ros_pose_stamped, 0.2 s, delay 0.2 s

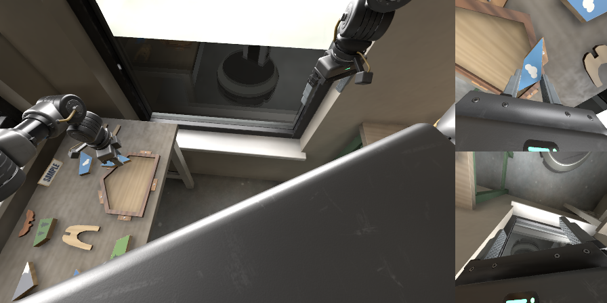R 390 -450 327, 0 0 -100, 0 100 0, 110. L 598 212 63, 0 0 -100, 100 -1 0, 39. Base. Camera 109 -26 778, 43 -19 -88, -40 -92 0
right_pose: {position: {x: 0.3903, y: -0.4500, z: 0.3272}, orientation: {x: 0.000, y: -1.000, z: 0.000, w: 0.000}}
right_gripper: {position: 0.1100}
left_pose: {position: {x: 0.5983, y: 0.2124, z: 0.0635}, orientation: {x: 0.710, y: 0.704, z: -0.002, w: 0.000}}
left_gripper: {position: 0.0390}
base: {forward: 0.0000, left: 0.0000, turn_left: 0.000}

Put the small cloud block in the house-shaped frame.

right_pose: {position: {x: 0.3901, y: -0.4499, z: 0.3273}, orientation: {x: 0.000, y: -1.000, z: 0.000, w: 0.000}}
left_pose: {position: {x: 0.6087, y: 0.1820, z: 0.0431}, orientation: {x: 0.607, y: 0.795, z: 0.002, w: 0.002}}
left_gripper: {position: 0.0290}
base: {forward: -0.0001, left: 0.0000, turn_left: 0.000}
